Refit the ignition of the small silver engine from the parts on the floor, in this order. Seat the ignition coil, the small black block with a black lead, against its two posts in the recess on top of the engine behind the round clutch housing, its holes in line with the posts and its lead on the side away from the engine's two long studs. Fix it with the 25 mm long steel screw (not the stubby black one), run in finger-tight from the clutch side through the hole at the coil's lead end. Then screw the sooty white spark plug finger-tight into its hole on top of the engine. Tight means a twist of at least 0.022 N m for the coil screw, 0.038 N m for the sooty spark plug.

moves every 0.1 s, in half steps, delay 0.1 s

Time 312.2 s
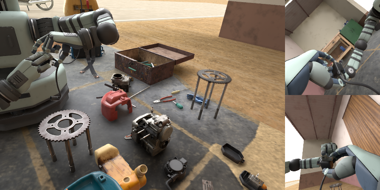C530 R427550379526500597565426482021t513523605i520556605m505556605r491534556e339569376 L428550382439574472565567536038t511494604i518427606m505462553r491464547e455531471

Rt500500499i501500500m500495500
Rt500505498i500498499m500499499
Rt501514496i499494498m500496498r500500498
Rt502522493i498490497m499492496
Rt502523492i498489497m499490496r500500497
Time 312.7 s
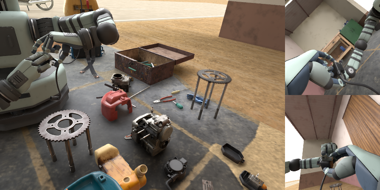C530 R427550379526500597565426482017t513525604i520555605m505555605r491534554e339569376 L428549382439574472565567536038t511494604i518427606m505462553r491464547e455531471

hold
Rm500490496r500500498
Rr500500498
Rr500500498
hold
Rr500500498
Lt504465493i498536491
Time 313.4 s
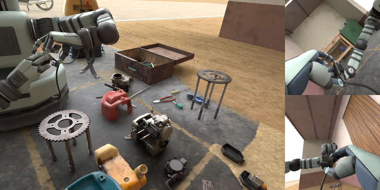C530 R427550379526500597565426482017t513525604i519555605m505555605r491534550e339569376 L428549382439574472565567536037t511494604i518427606m505462553r491464547e455531471

Lt503480499i497522498m500501503r500501503
Rr500501498 L498500500t502501501i497501501m500500505r500502507
Lt502509500i499491500m500502507r500501506
Lt502509500i499490499m500501507r500500505
Lt501509499i498490498r500500503
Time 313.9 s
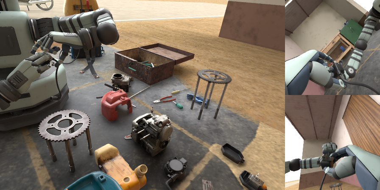C530 R427550379526500597565426482017t512526604i519555605m505555605r491535548e339569376 L428550381439574472565567536047t512501605i513420606m505464560r491466554e455531471

Rr500501499 L498498502t501505499i499497499
Lt500501500
Lt500499500
hold
L502494502
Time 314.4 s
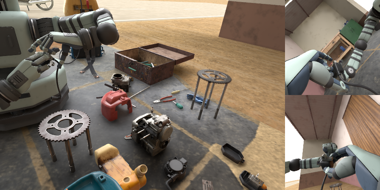C530 R427550379526500597565426482017t512526604i519555605m505555605r491536547e339569376 L428550382439574472565567537052t513505604i512417605m505464562r492466556e455531471

L510484507t500499500
L516476509
L517472511
R498498500502502502500 L519474511
R498498500506506504500 L518474509
